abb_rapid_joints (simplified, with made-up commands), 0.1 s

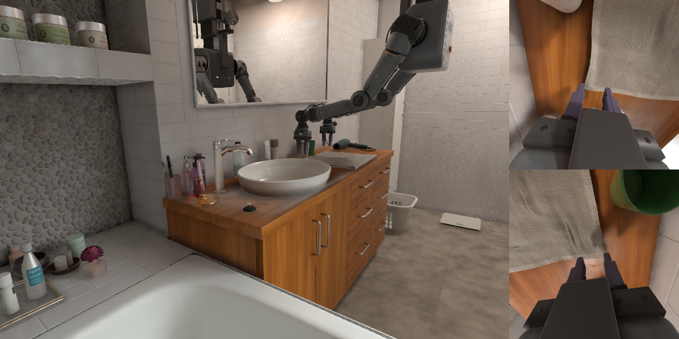R joints 29 -8 -5 52 27 -80 -108, 573 -180 246, 0 0 -100, 100 0 0, 36. L joints 26 -5 -6 56 11 -82 -93, 569 175 246, 0 0 -100, -100 1 0, 36. Torso joints 599. Base. Camera -260 1687 544, 60 -76 -23, -79 -61 -3
T_ROB_R: MoveAbsJ [28.6,-7.7,-4.5,51.9,26.6,-80.1,-108.5], v10, fine, tool0;
T_ROB_R: g_MoveTo 35.8;
T_ROB_L: MoveAbsJ [26.4,-5.1,-6.3,55.6,10.9,-82.2,-93.4], v10, fine, tool0;
T_ROB_L: g_MoveTo 35.8;
Set_torso [599.3];
Set_base [0.0,0.0,0.0];

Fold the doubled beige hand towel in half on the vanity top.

T_ROB_R: MoveAbsJ [28.6,-7.6,-4.7,52.3,26.7,-80.6,-108.5], v20, fine, tool0;
T_ROB_L: MoveAbsJ [26.4,-5.1,-6.4,55.9,11.0,-82.7,-93.3], v20, fine, tool0;
Set_base [-0.1,0.0,0.0];
